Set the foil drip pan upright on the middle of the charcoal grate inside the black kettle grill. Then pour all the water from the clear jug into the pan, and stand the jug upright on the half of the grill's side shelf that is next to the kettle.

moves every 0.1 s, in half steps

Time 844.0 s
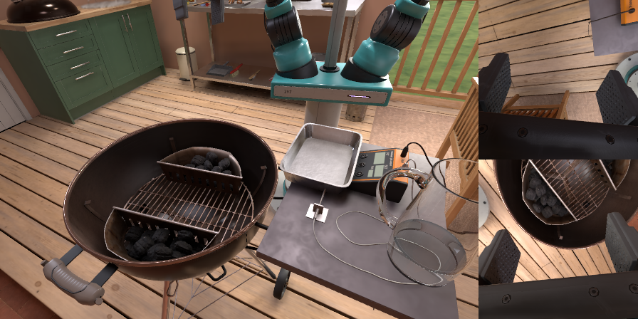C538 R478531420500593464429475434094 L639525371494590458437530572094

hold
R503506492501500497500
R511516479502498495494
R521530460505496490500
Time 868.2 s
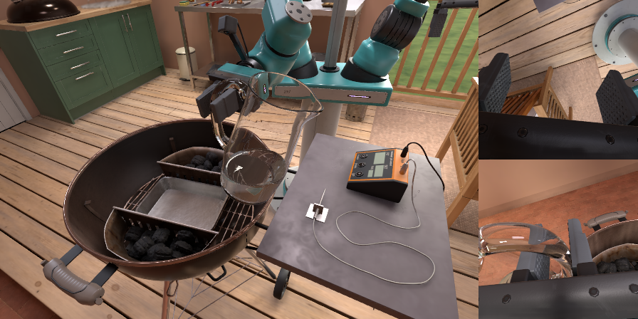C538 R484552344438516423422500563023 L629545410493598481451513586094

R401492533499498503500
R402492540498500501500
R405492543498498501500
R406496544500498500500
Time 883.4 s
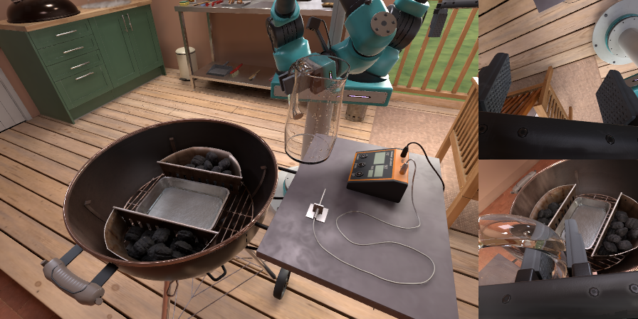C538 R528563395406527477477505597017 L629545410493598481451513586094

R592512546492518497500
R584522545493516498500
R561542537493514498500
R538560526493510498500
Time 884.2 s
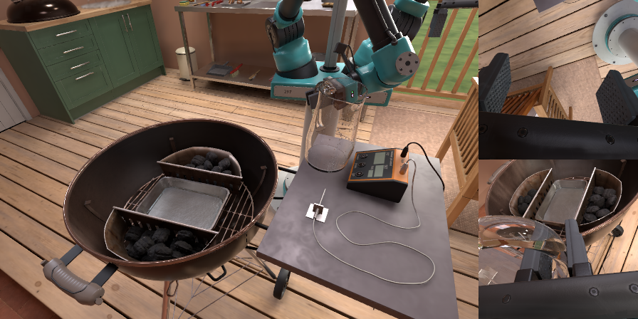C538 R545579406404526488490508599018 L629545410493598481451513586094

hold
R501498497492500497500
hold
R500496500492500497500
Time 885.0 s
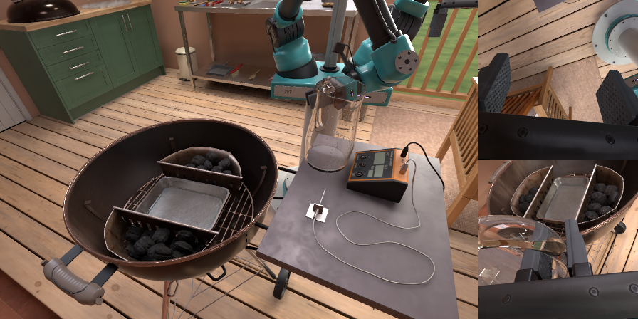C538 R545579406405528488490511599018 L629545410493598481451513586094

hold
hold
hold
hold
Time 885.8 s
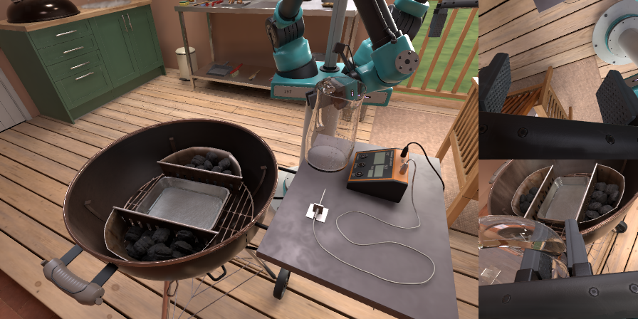C538 R545579405405528487490511599018 L629545410493598481451513586094

hold
hold
hold
hold
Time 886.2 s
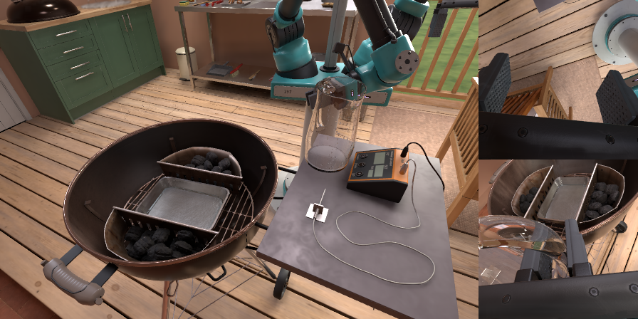C538 R545579405405528487490511599018 L629545410493598481451513586094

hold
hold
hold
hold
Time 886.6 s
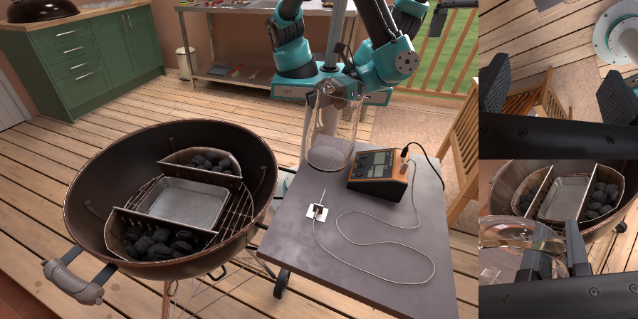C538 R545579405405528487490511599018 L629545410493598481451513586094

hold
hold
hold
hold
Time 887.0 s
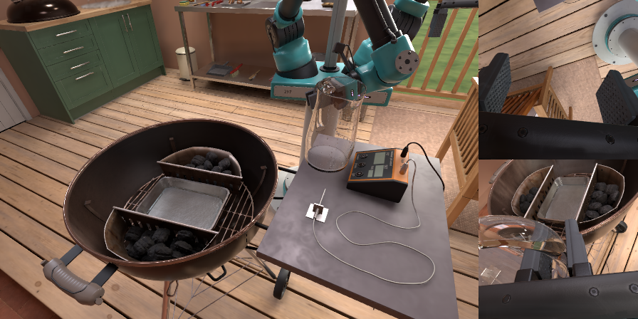C538 R545579405405528487490511599018 L629545410493598481451513586094

hold
hold
hold
R502498499495500498500
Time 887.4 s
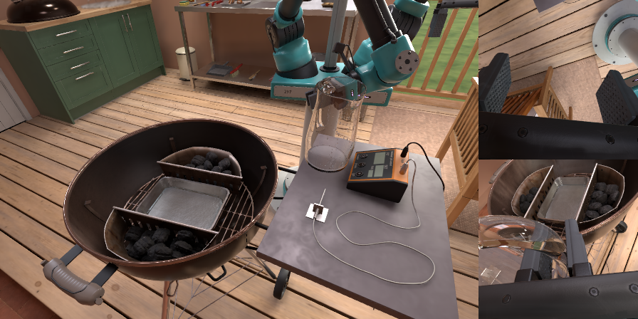C538 R545579405405528487490511599018 L629545410493598481451513586094

R504502499
R504506499494500496500
R504508499
R504508499492500497500
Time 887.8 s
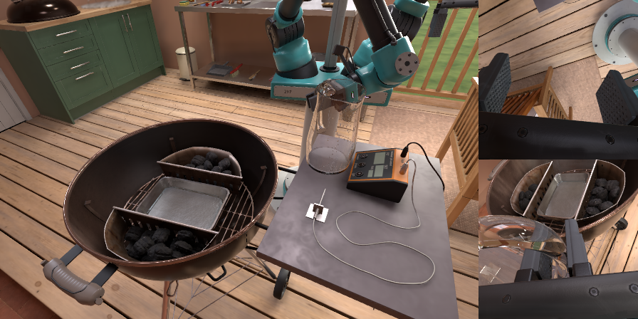C538 R545581405405530487490512599018 L629545410493598481451513586094

R503508497
R503508497
R502508499
R502508499495500498500
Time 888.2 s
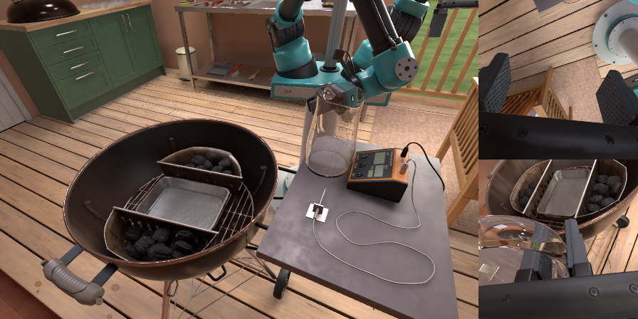C538 R546584405406530487490513599018 L629545410493598481451513586094

R502508499
R502508499
R502508499
R500508500
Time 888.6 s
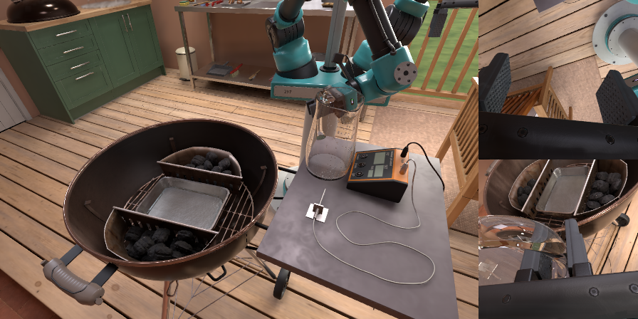C538 R546586405406530487491513599018 L629545410493598481451513586094

R500508500
R500506500
R502506499
R502506499
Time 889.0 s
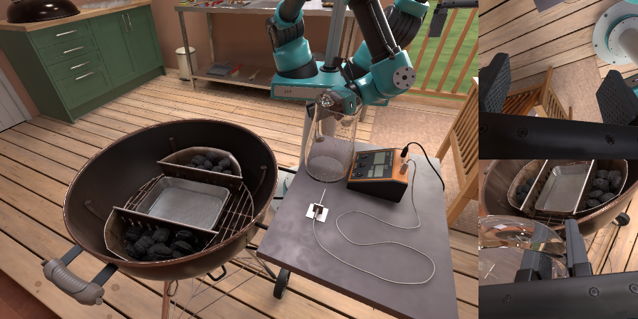C538 R546588405406531487491513599018 L629545410493598481451513586094

R500504500
R500502500
R502502499
R502504499
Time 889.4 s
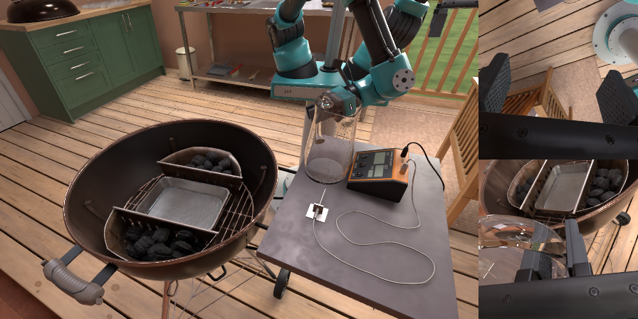C538 R546589405406530487491514599018 L629545410493598481451513586094

R500504500
R500504500
R500504500
R500506500
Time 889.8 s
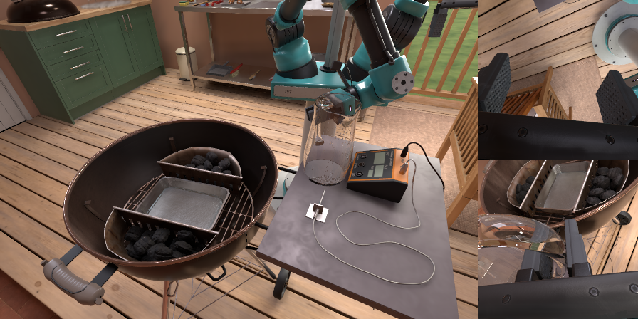C538 R546591405406530486491514598017 L629545410493598481451513586094

R500506500
R500496500497500499500
hold
hold
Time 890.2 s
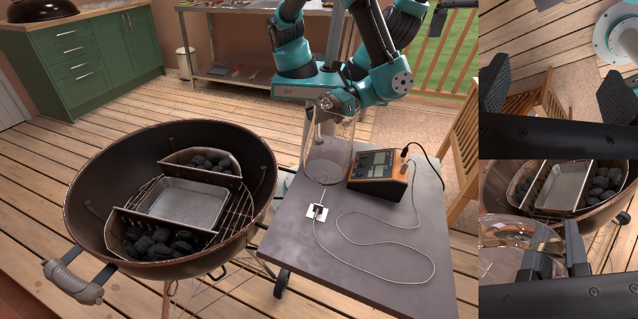C538 R546591405406530487491514599017 L629545410493598481451513586094

hold
R502498499
hold
hold
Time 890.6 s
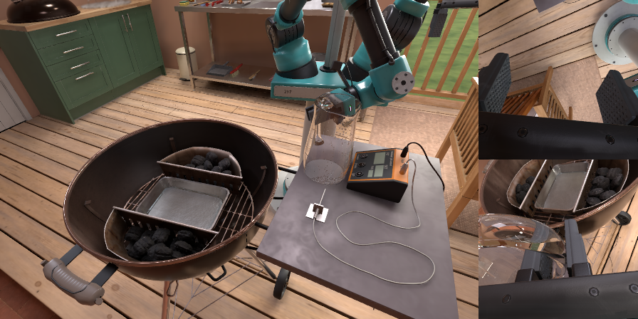C538 R546591405406530487491514599017 L629545410493598481451513586094

R500500500
R500504500502500499529
hold
hold
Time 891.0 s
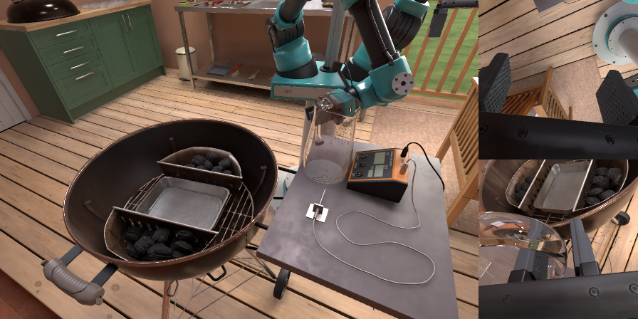C538 R546591405406530487491513599031 L629545410493598481451513586094

hold
hold
hold
R509498501
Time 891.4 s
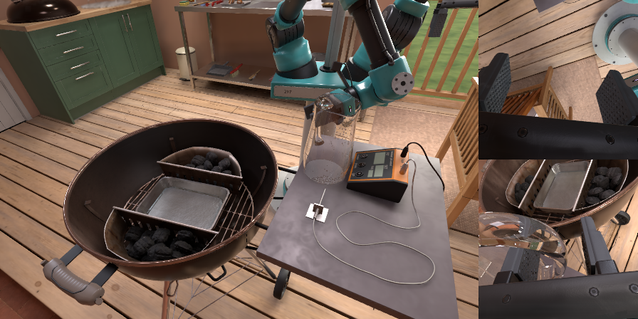C538 R546591405406531487491513599046 L629545410493598481451513586094

R524492502
R540488504
R550484507
R546476519
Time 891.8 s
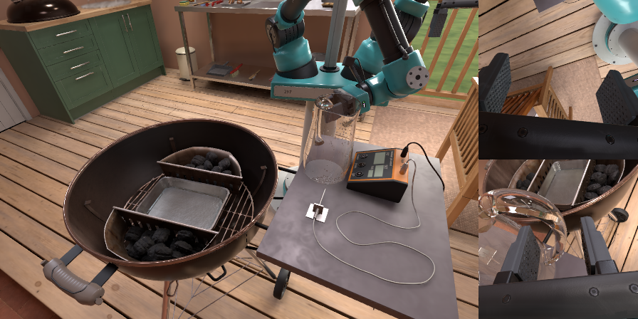C538 R555588406406531487491513599046 L629545410493598481451513586094

R531466542
R507462564
R484458581
R470460584
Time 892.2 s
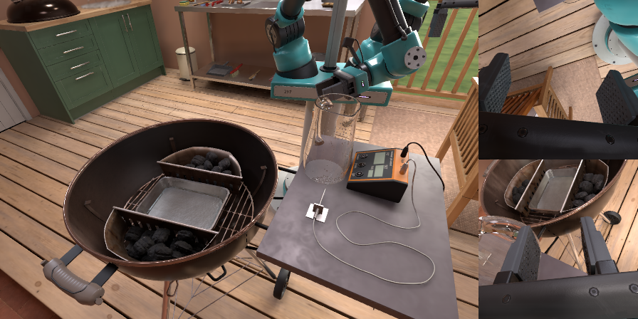C538 R555579421406531486490514599046 L629545410493598481451513586094

R468464579
R472472562
R481482541
R491492523
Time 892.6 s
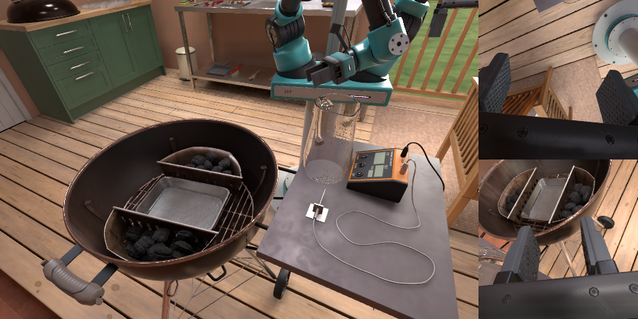C538 R550574433406531486490514599046 L629545410493598481451513586094

hold
hold
hold
hold
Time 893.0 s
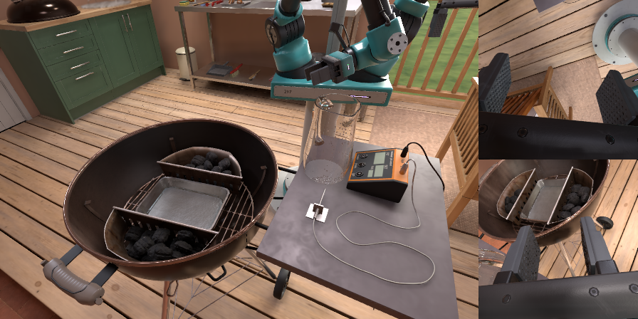C538 R550574433406531487491513599046 L629545410493598481451513586094

hold
hold
hold
hold
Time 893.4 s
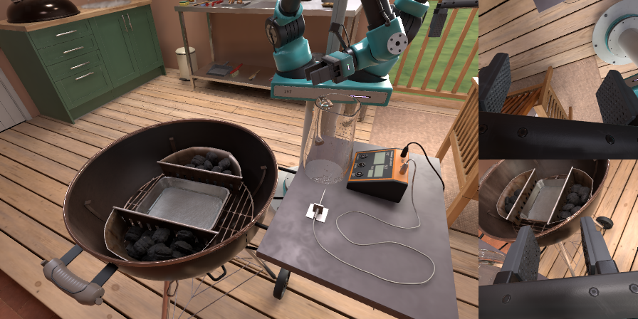C538 R550574433406531487491513599046 L629545410493598481451513586094

hold
hold
hold
hold
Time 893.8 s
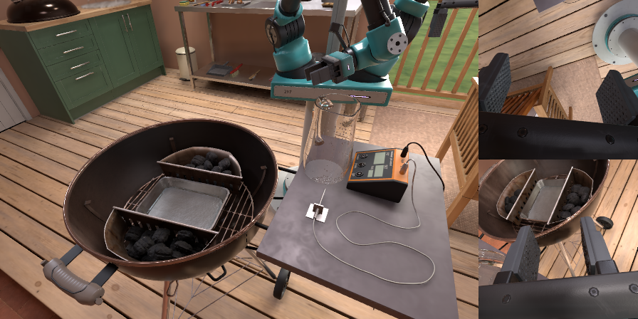C538 R550574433406531487491513599046 L629545410493598481451513586094

hold
hold
hold
hold
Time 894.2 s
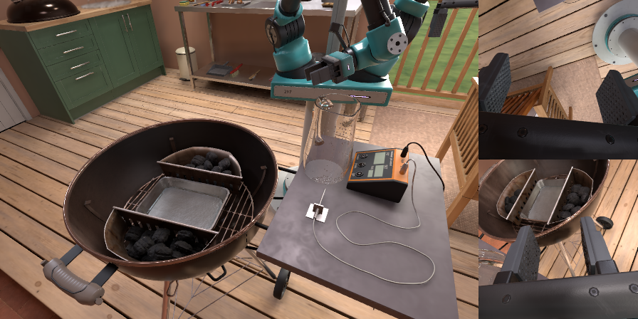C538 R550574433406531487491513599046 L629545410493598481451513586094

done
